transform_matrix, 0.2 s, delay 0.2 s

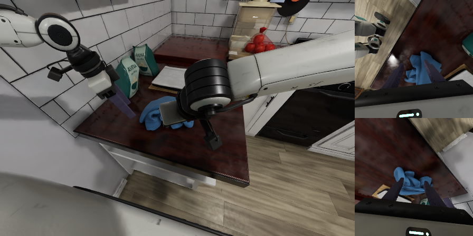R 410 85 1001, 42 27 -87, -54 84 0, 70. L 421 284 1008, 17 -20 -97, 74 67 0, 70. Base. Head 14 48. Camera 146 19 1325, 64 16 -75, 25 -97 0
right matrix: -0.727 -0.543 0.420 0.410 -0.470 0.840 0.273 0.085 -0.501 0.001 -0.866 1.001; gripper: 0.070
left matrix: -0.648 0.741 0.175 0.421 0.715 0.671 -0.195 0.284 -0.262 -0.002 -0.965 1.008; gripper: 0.070
base: 0.000 0.000 0.000
head: 0.250 0.846

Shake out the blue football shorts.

right matrix: -0.719 -0.554 0.420 0.419 -0.479 0.832 0.279 0.088 -0.504 0.000 -0.863 0.985; gripper: 0.065
left matrix: -0.605 0.778 0.170 0.425 0.747 0.628 -0.216 0.279 -0.275 -0.004 -0.961 0.992; gripper: 0.067
